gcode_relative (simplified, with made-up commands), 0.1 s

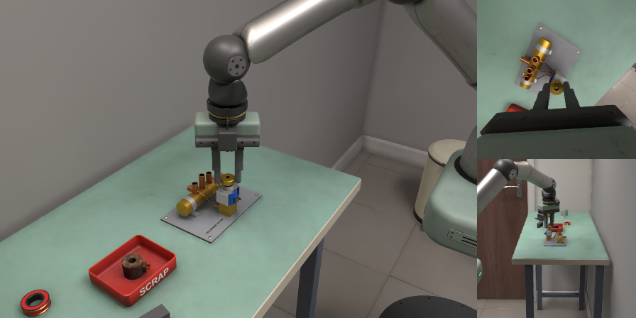R 449 460 90, 0 0 -100, -82 -58 0, 26. Camera 37 1046 560, 47 -71 -52, -83 -55 0

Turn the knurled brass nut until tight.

G91 G1 X0.0 Y0.0 Z0.0 A0.0 B0.0 C-12.3 S0.0
